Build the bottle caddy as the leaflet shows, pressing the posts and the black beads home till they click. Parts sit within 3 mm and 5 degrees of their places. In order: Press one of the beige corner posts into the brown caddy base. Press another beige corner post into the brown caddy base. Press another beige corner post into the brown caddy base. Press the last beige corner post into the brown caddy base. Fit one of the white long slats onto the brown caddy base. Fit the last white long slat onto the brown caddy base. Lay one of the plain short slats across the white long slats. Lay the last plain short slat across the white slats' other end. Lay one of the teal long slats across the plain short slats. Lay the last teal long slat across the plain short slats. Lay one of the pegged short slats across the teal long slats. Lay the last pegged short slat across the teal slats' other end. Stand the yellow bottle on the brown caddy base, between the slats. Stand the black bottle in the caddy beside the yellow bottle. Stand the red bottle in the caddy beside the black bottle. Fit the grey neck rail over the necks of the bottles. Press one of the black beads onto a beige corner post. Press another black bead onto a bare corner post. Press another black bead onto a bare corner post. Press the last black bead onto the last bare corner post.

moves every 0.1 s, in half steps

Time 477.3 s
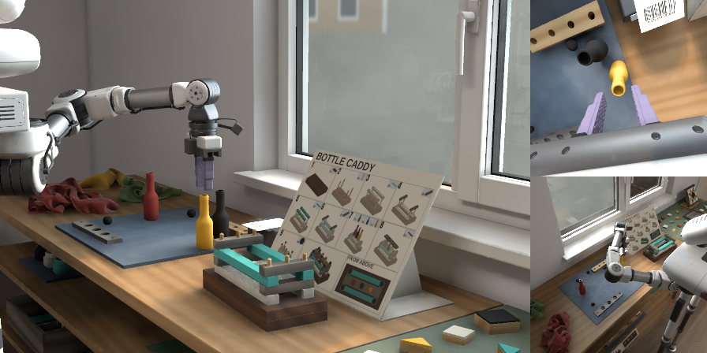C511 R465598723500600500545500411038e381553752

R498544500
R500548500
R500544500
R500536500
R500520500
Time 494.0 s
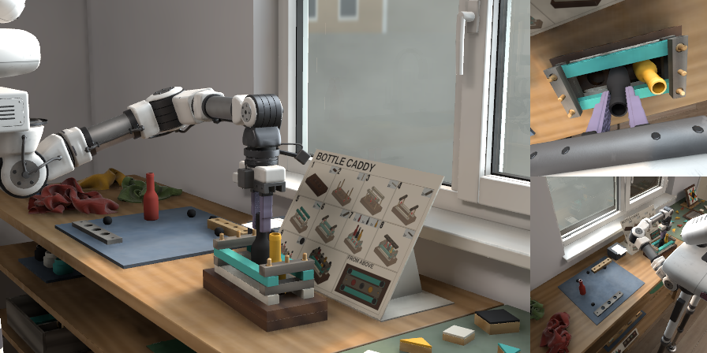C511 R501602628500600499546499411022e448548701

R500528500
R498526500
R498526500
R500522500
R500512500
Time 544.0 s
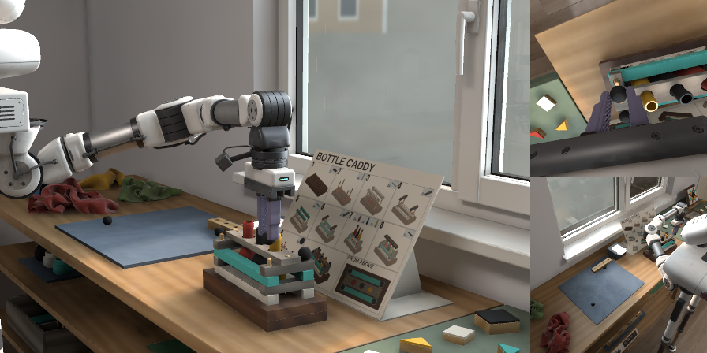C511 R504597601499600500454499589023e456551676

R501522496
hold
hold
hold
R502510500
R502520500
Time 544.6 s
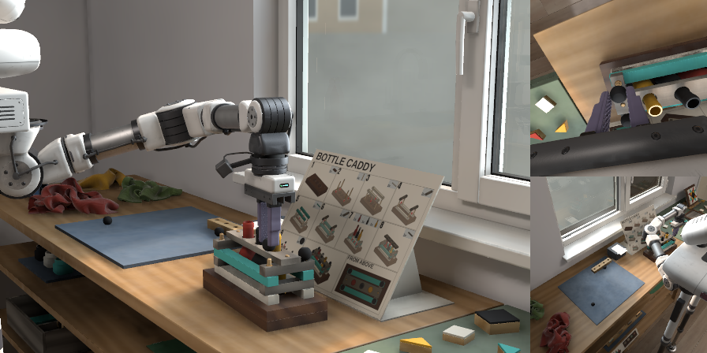C511 R504600600500600500454500589023e457553676

R502522500
R500518500
R500518500
R500518502
hold
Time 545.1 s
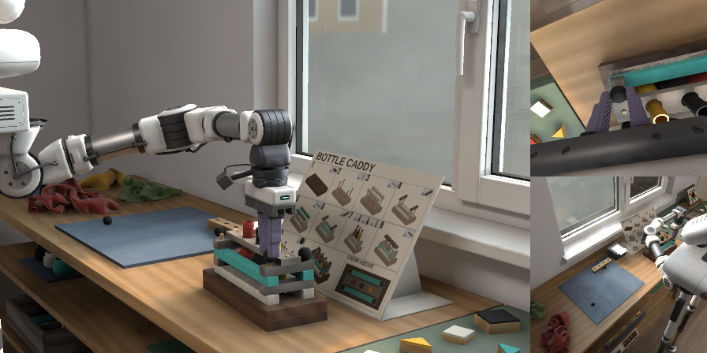C511 R504606600500600500454500589023e457556677

R500504500
hold
hold
R500506500
R500512500
R500518500
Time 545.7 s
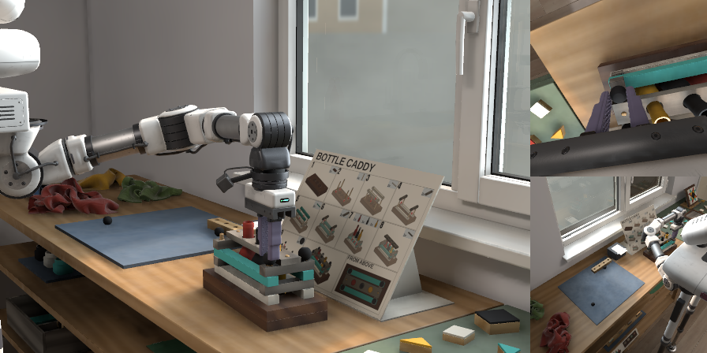C511 R504606600500600500454500589023e457556677

R500522500
R500524502
hold
hold
R502512500
R502504500
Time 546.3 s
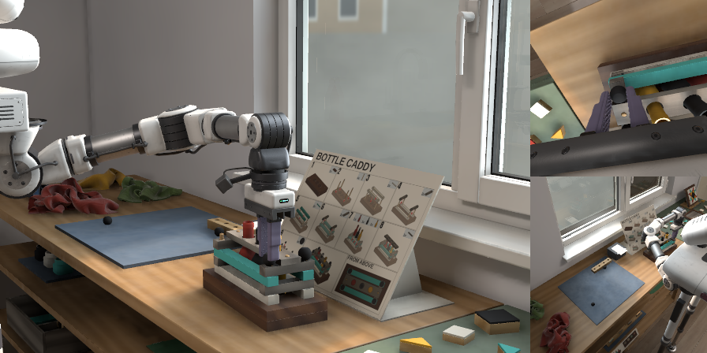C511 R504607600500600500454500589023e457556677

R500500500
R500496500
hold
R502494500
hold
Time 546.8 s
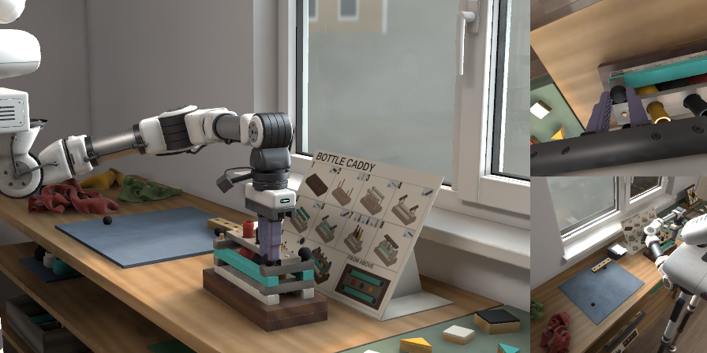C511 R504607600499600500454500589023e457556677

R500496500
R500496500500500498515
R500498500
R500500500
hold
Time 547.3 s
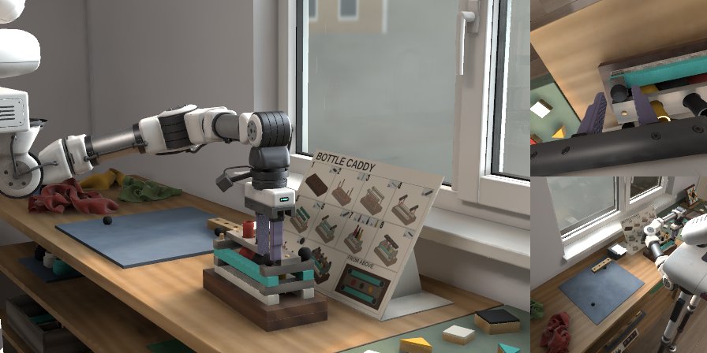C511 R504606600500600500454501589038e457556677

R500504502
hold
hold
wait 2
R500484500
R498464502
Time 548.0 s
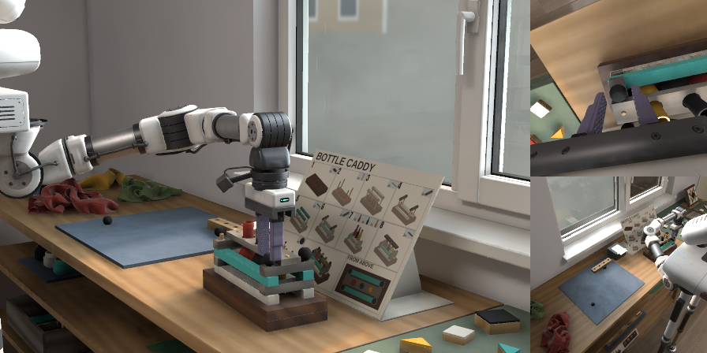C511 R504606600500600500454500589038e457555677

R488440519500498500500
R474434542500494500500
R460456570500488500500
R448488589500486502500
R443508598500484502500
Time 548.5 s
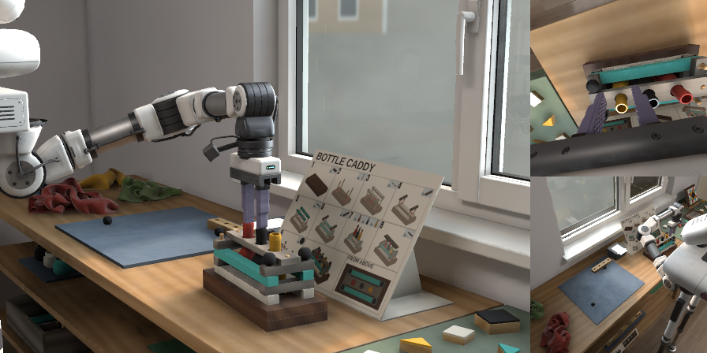C511 R496594614501600500448501585038e452549692

R441512599500484502500
R441512597500484502500
R441512597500484502500
R441514599500484502500
R441514599500484502500
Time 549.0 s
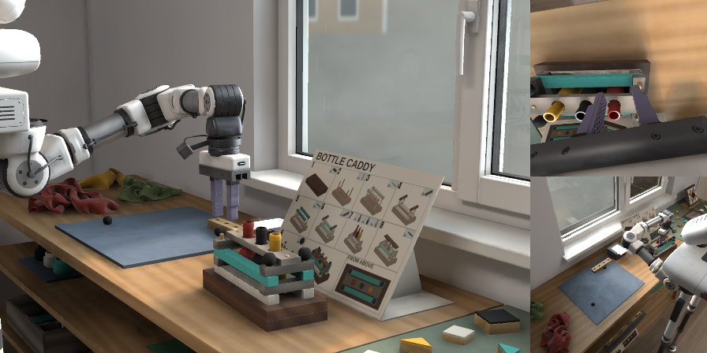C511 R481597640501600500436501577038e437548719

R443512596500484502500
R443512596500484502500
R441512599500486502500e408504575
R441514599500486502500e403508570
R443512596500484500500
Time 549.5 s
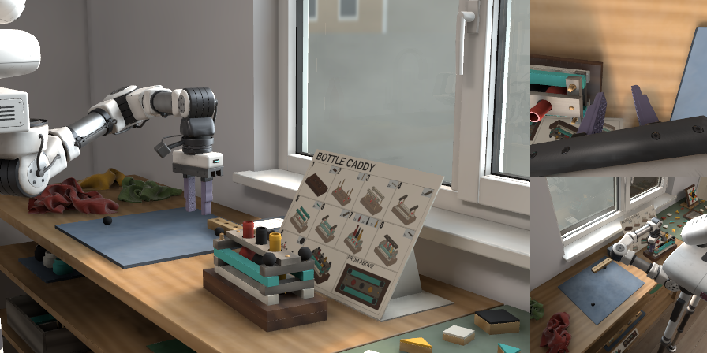C511 R465600666500600500426500567038e414550740

R443512596500484500500
R441512599500484502500
R443512596500484502500
R443512596500484502500
R443512596502484502500
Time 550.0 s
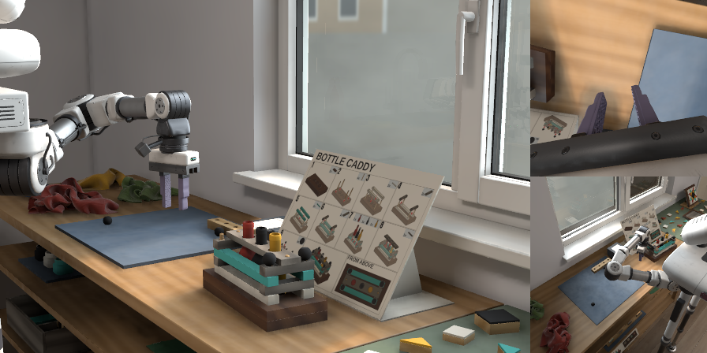C511 R450603691500600499416501555038e384557753

R443512596502486500500
R443512596500486500500e380524505
R443512596500484502500e376496492
R443510596500484502500e384490482
R443510596500484500500e395508478
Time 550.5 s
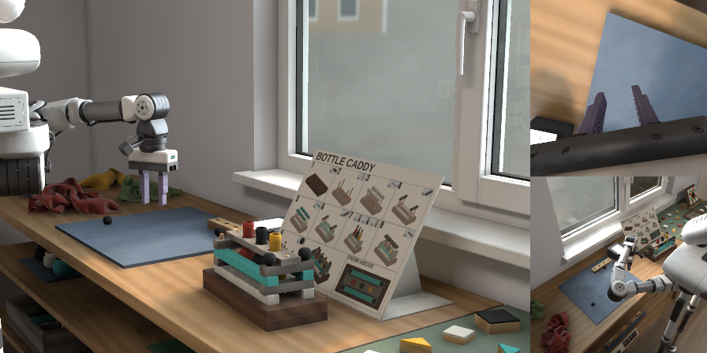C511 R434606717500600500410500543038e352560752

R443512596500484500500
R443512596502484502500
R443510596502484502500e419498468
R443512596500484500500e431484464
R443512596500484500500e442492468
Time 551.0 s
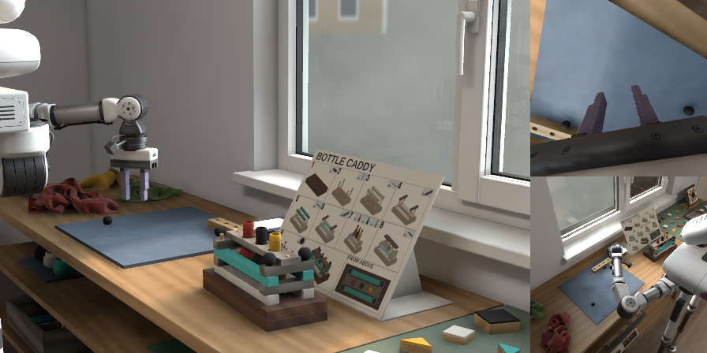C511 R418609743500600500404500529038e329563744

R445514596500486500500
R445516596502486500500
R443518596502484500500
R443518596502484502500
R445518596500484502500
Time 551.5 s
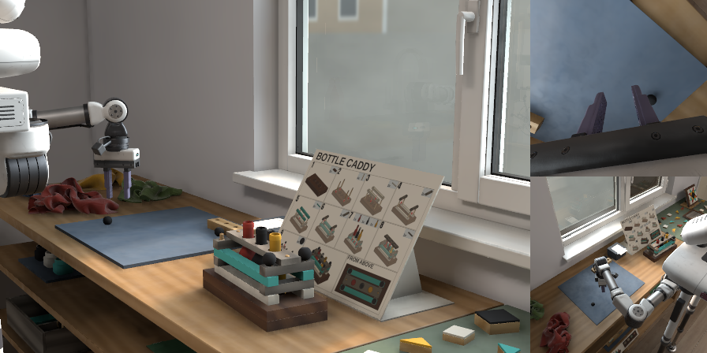C511 R403614769500600500401500515038e318566739

R446522593500484500500
R455534577502488500500
R467546556502492500500
R482546532
R495540513
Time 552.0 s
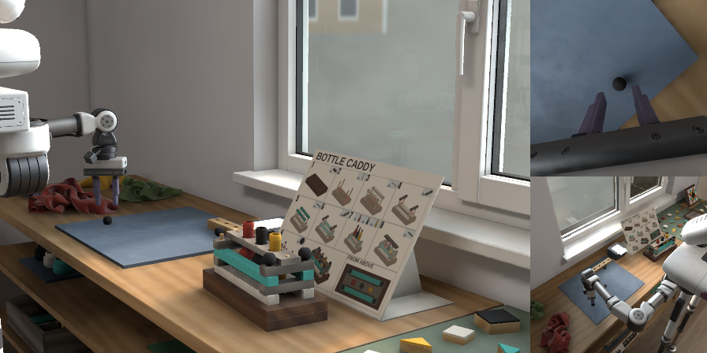C511 R392622786500600499400500505038e316572738

R500524502502498502500
hold
R500500500500500500500
hold
hold
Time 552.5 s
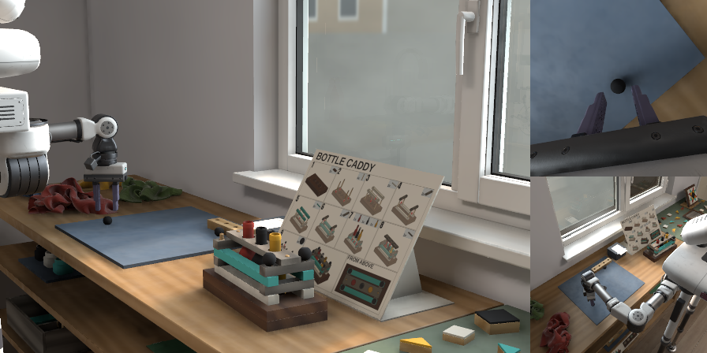C511 R392626787500600500400500505038e316573738

R500512500
R502526500
R502532500
R500530500
R500518500
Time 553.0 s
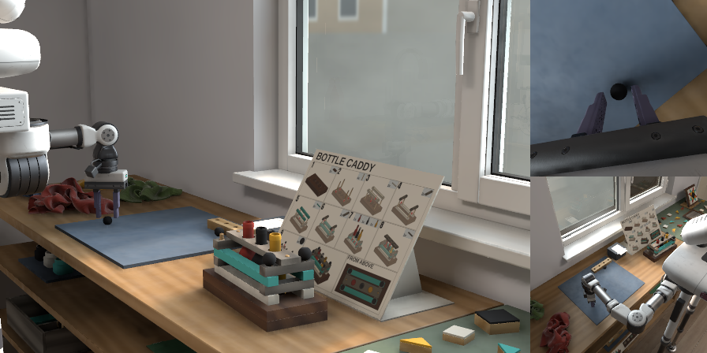C511 R392632787500600500400500505038e316576738

hold
hold
hold
R500500500500500500462
hold
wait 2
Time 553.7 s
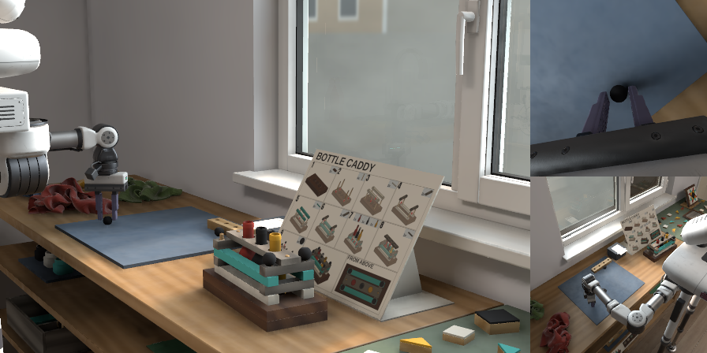C511 R392633787500600500400500505024e316576738

hold
hold
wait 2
R500484500
R502464498
R513440483500504500500
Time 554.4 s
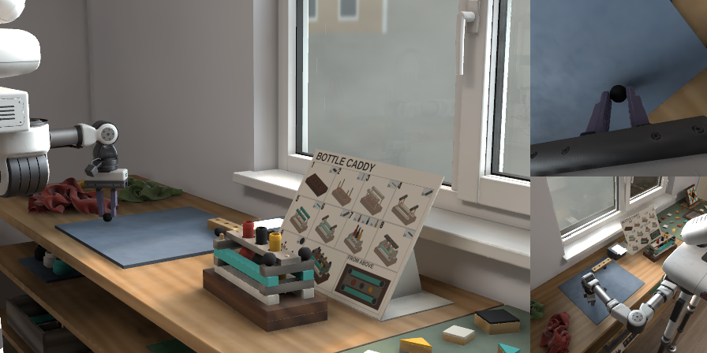C511 R392630787500600500400500505023e316574738

R529428463500508500500
R547440441500514500500
R559460424500518500500
R566470416498520500500
R566474416498520500500
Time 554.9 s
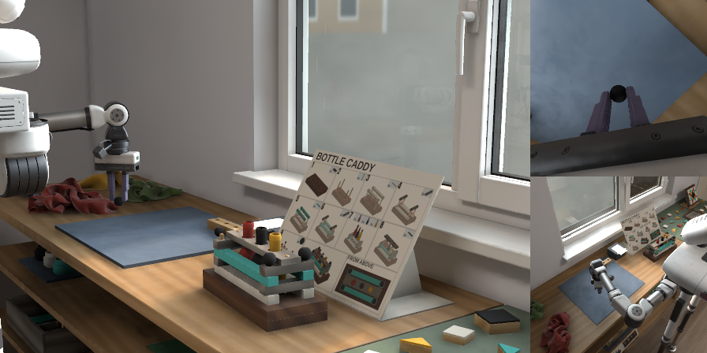C511 R405616771500600501402500518023e321567740

R566476416498520500500
R567478414500520500500
R567480414500518500500
R567482414498518498500
R568482416498520498500
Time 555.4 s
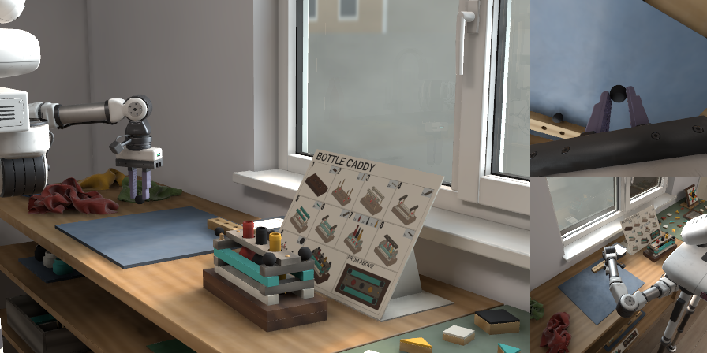C511 R421610750499600501406499533023e334562747

R567484414500520500500
R567486414500520500500
R567486414500520500500
R568484416500520498500
R568484416498520498500
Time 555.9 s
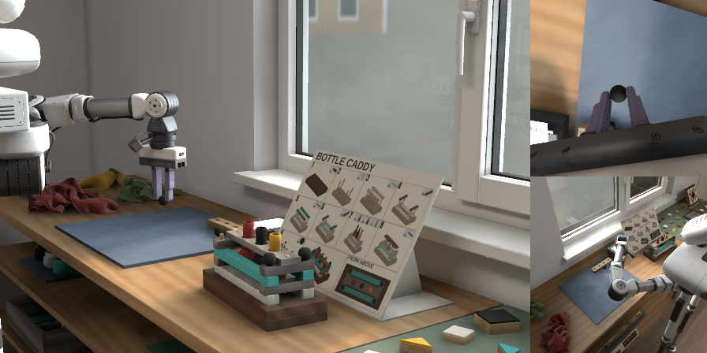C511 R440606727500600501414499550023e356556752

R570484415498520500500
R569486413500518500500
R567486414500518498500
R567484414500520498500
R568484416500520500500
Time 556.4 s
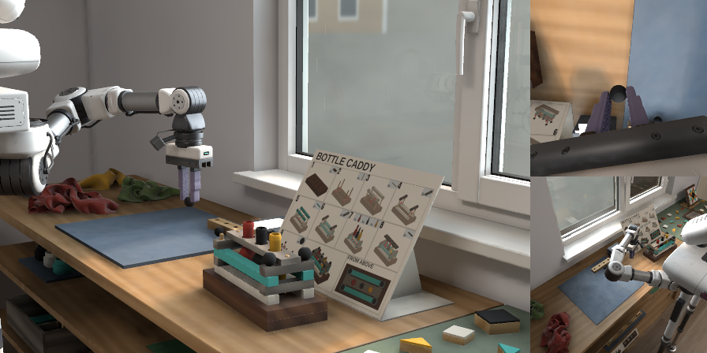C511 R460601702500600500425500566023e385551751

R567486414500520500500
R567486414500520498500
R567484414500520498500
R570484415500520500500
R570484415500518500500
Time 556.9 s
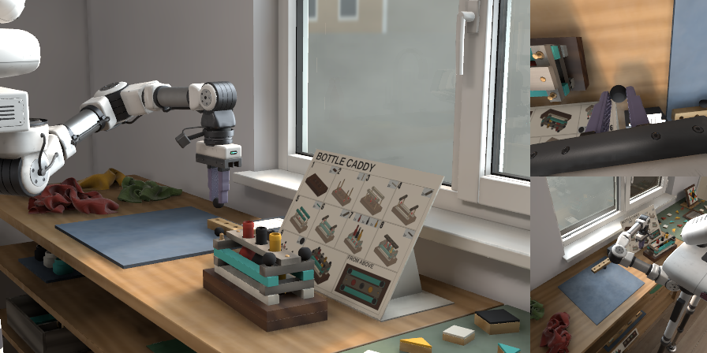C511 R478597679499600500439499579023e413548740

R567484414500518498500
R566486416500520498500
R561496423500518498500
R553508433500516498500
R534524458
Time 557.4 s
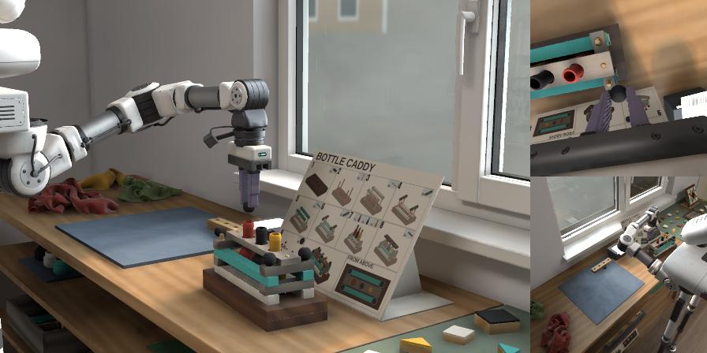C511 R495596658500600500453500588023e434547723

R515530483500504500500
R503522497
hold
hold
hold
R498510500
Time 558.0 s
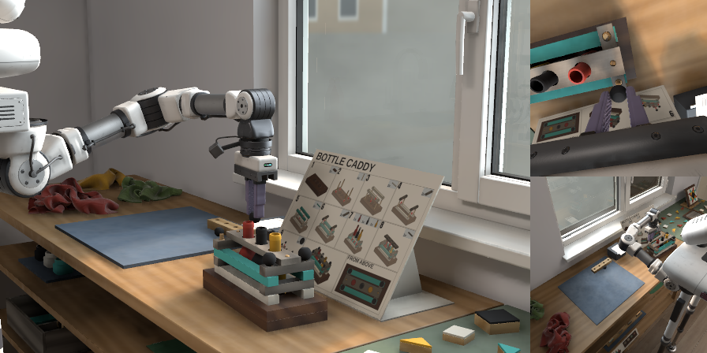C511 R497600656500600500454500589023e436550721

R498518500
R498520500
R498518500
R500518500
R500516500
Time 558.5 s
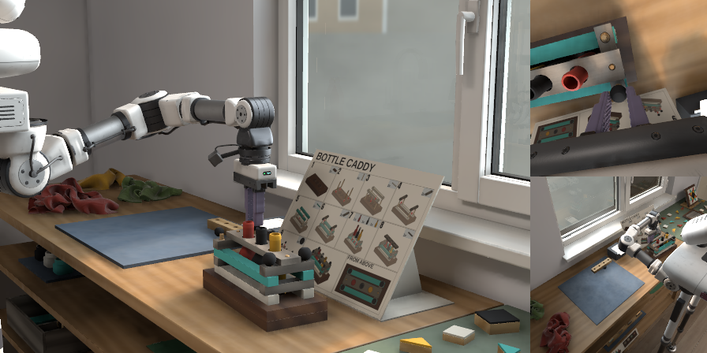C511 R497605656500600500454500589023e436552722

R500510500
R500504500
hold
hold
R500506500
R500512500
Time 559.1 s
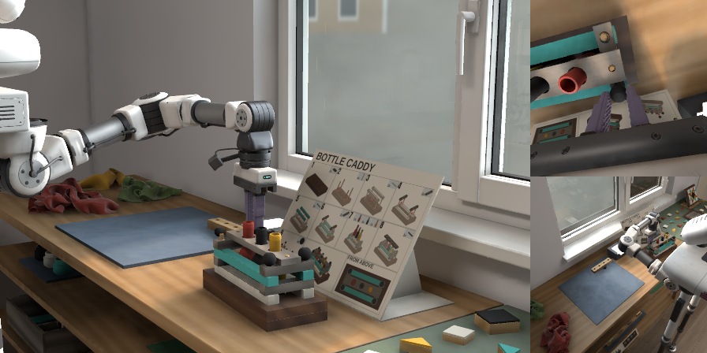C511 R497606656500600500454500589023e436553722

R500516500
R500522500
hold
R500522502
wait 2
R500512500
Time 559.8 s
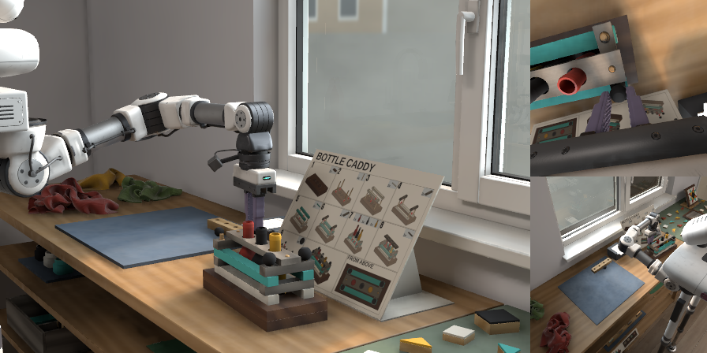C511 R497607656500600500454500589023e436553722

R500504500
R500498500
R500494500
hold
hold
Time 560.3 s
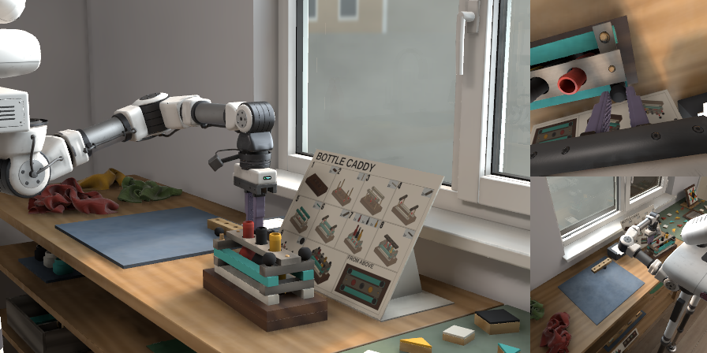C511 R497606656500600500454499589023e436553722

R500496500500500498515
R500500500
hold
hold
hold
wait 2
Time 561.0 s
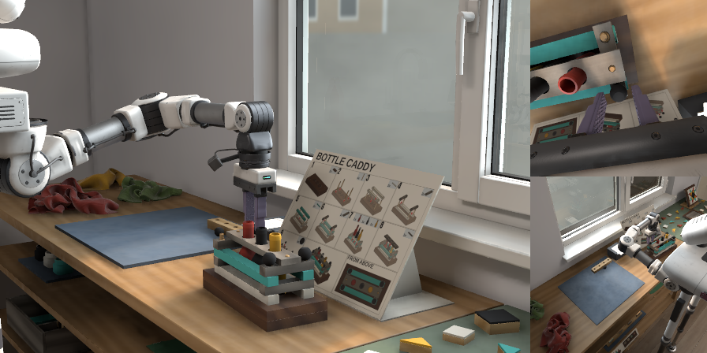C511 R497606656500600500454500589038e436553722

R500484500
R499466504
R496442517
R492432537
R484454567500498500500
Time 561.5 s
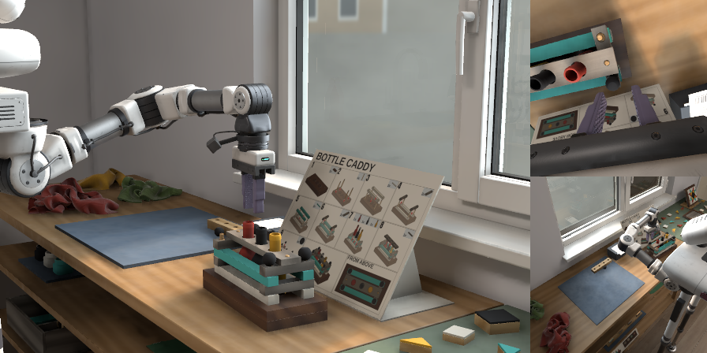C511 R496597658500600500454500589038e433548724

R477490591500496502500e442494553
R475516602500496502500
R475524602500496500500
R475526602
R475526602500498500500
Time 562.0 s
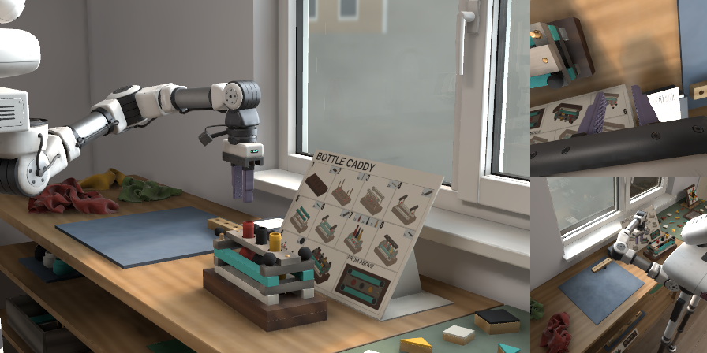C511 R489598685501600500451500587038e417550738

R475528602500496502500
R475528602
R475526602500498500500
R473526602500496500500
R473526602
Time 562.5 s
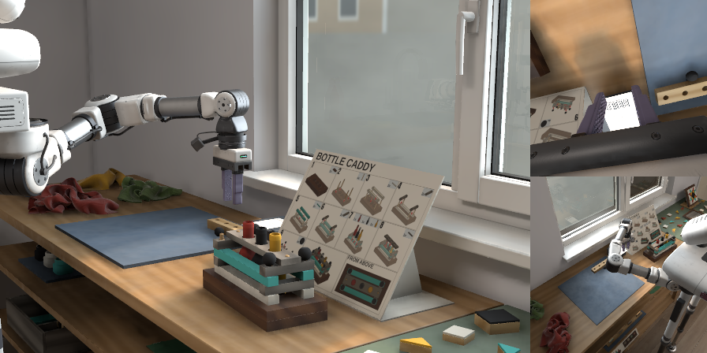C511 R482605712500600500449500586038e400556748

R475526602500496500500
R475526602
R475526602502498500500
R474528600502496500500
R476532597
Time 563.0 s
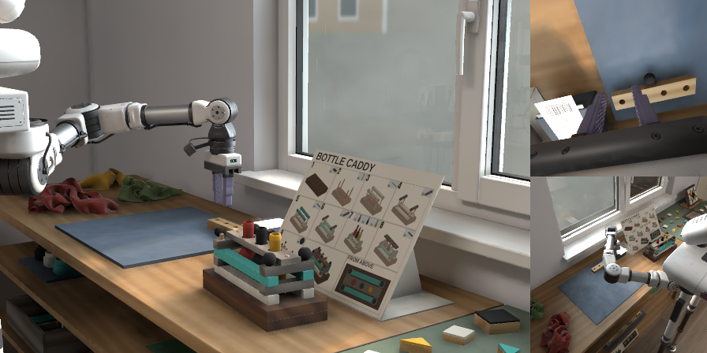C511 R475612740500600500446500584038e386562753

R481550582500498500500
R485564563
R491560535
R497542513
R500522502
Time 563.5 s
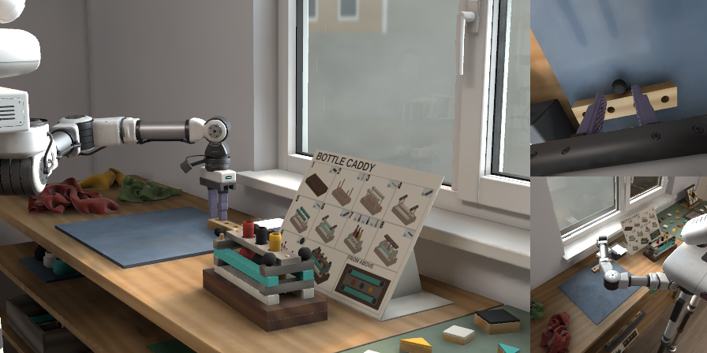C511 R471626754500600500446500584038e381569755

hold
R500500500
hold
R500502500
R502512500
R504524501
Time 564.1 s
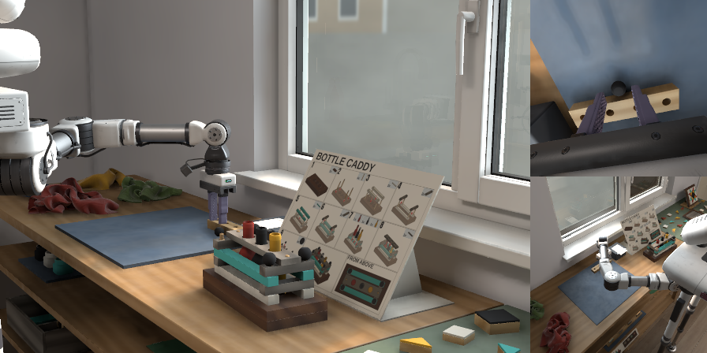C511 R472628754500600500446500584038e381570755

R504530501
R502530502
R500518500
R500506500
hold
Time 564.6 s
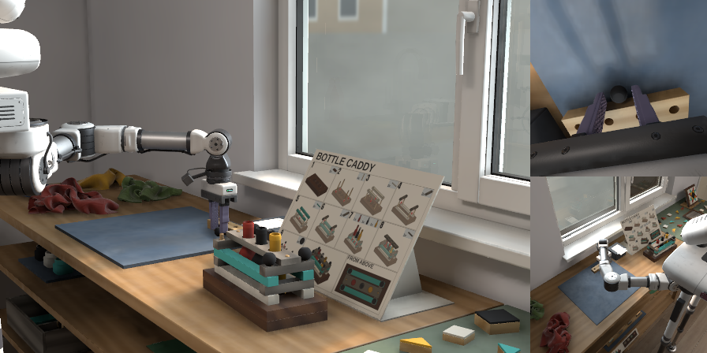C511 R472633754500600500446500584038e382573755

hold
R500500500500498500462
hold
hold
hold
hold
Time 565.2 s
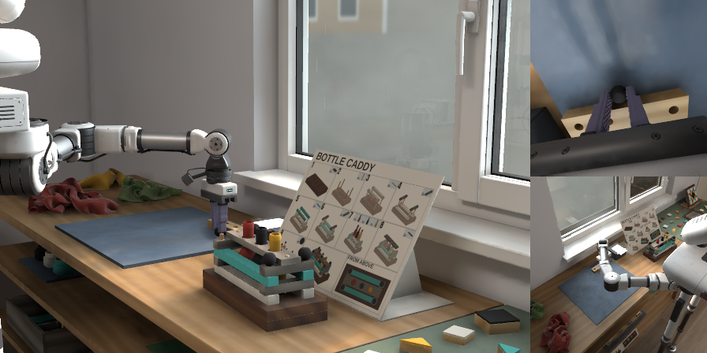C511 R472633754500600500445500583023e382573755

hold
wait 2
R500484500
R501464496
R501440477500502500500
R502430454
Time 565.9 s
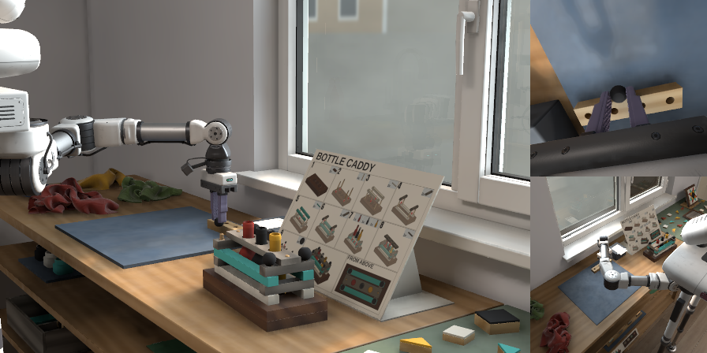C511 R472624751501600500446500584023e382569755

R505438427
R506458405500502502500
R506470394500504502500
R508472394498504500500
R506472394
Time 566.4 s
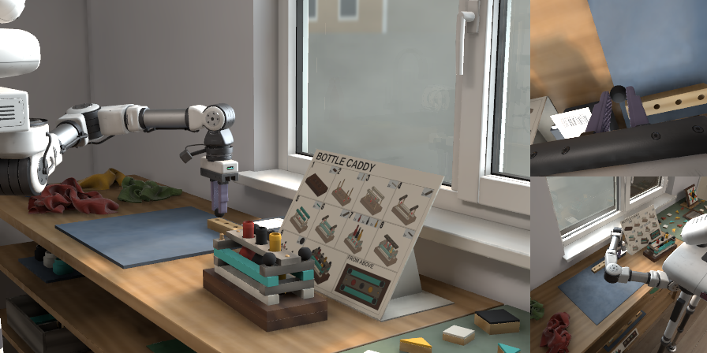C511 R474613725500600500447500585023e388562753

R505472392498504500500
R506472394500504500500
R508472394
R508472394500502500500
R508472394500504500500
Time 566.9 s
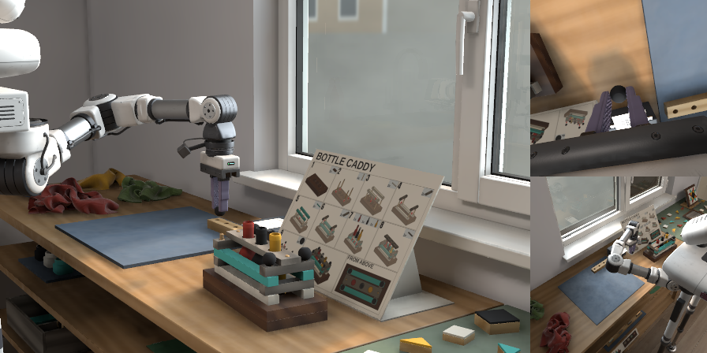C511 R476606696500600501450499586023e400555748

R506472394498504500500
R506472394498504500500
R508472394
R507472392500502500500
R507472392500504500500
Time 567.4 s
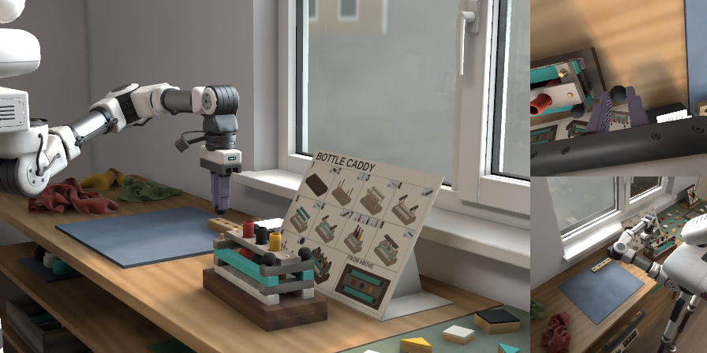C511 R478598668500600501452499588023e418549737

R506474396
R508484404
R506498415500502498500
R503516446
R501528477498502500500
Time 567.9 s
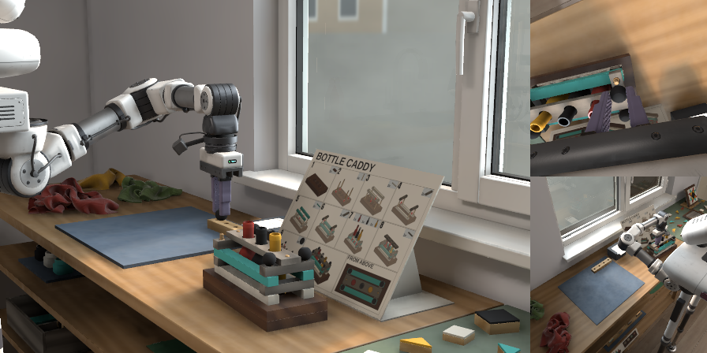C511 R480597647500600501454500589023e432545723

R501522496
hold
hold
hold
R500510500
R500520498
